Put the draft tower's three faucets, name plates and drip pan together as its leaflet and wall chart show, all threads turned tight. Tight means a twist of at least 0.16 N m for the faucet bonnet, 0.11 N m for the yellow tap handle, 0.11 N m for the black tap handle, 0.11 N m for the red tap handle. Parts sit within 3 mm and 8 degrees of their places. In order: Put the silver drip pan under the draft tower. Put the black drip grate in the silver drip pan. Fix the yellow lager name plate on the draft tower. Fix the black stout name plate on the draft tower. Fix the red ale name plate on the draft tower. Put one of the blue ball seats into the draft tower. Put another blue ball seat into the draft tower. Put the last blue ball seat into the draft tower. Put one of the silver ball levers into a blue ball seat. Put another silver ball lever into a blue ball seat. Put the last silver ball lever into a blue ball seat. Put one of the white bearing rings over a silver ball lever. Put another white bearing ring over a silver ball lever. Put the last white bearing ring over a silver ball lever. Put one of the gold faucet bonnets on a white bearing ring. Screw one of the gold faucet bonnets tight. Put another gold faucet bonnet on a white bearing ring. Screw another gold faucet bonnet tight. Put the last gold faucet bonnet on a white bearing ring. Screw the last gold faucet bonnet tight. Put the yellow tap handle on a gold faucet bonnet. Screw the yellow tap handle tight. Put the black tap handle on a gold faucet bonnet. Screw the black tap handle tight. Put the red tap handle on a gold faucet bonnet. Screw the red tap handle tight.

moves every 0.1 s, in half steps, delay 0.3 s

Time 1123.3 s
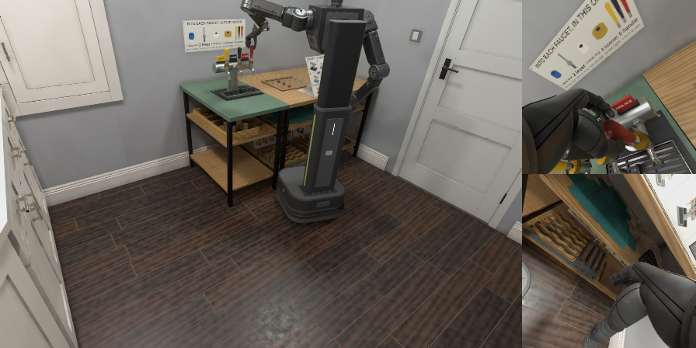C533 R677715779520598498460510591081t513490603i518589604m503590605r489590602l476588586e690611715 L495609833500600500576500434033t513484605i520438605m505438605r491466555l482467550e492534751

L504498498500508500500t500496500i500504500m500504500e494514492
L504500500499548498500t500501500i500499500m500504500e478540462
L503500501499590498500i500499500m500505500e470550437
L499500498500616500500t500493498i500503499m500501499
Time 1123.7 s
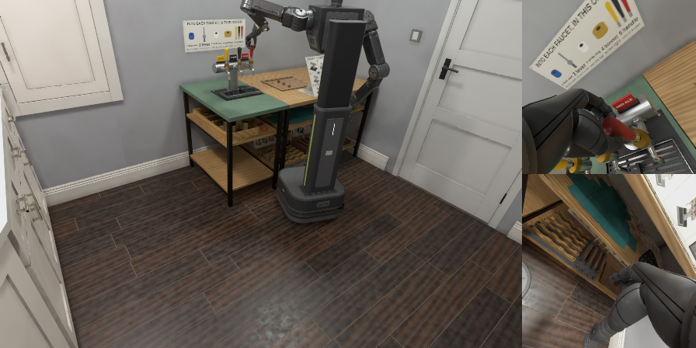C533 R677715779520598498460510591081t513490603i518589604m503590605r489590602l476588586e690611715 L495609833500600500575500434025t513480605i520442605m505442605r491466555l482467550e492534751

L498498496502624499500t501484496i499508498m500504498r500500498l501500498
L500496500504620498500t502477493i499512497m500508496
L500496504504616498500i498514496m500509496r500500497
L500496504504616500500l501500498
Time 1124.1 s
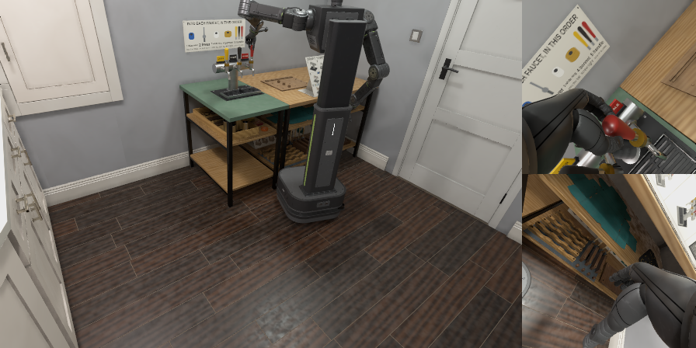C533 R677715779520598498460510591081t513490603i518589604m503590605r490590602l476588586e690611715 L495609833500600498536498407023t513479604i520442605m505445605r491466555l482467550e488540743

L502496504504624498500r500500498
L503496501505634497500i498514496m500508497r500500498l500500498
L505496502504642495500r500500498l500500498
L507496501503634494500
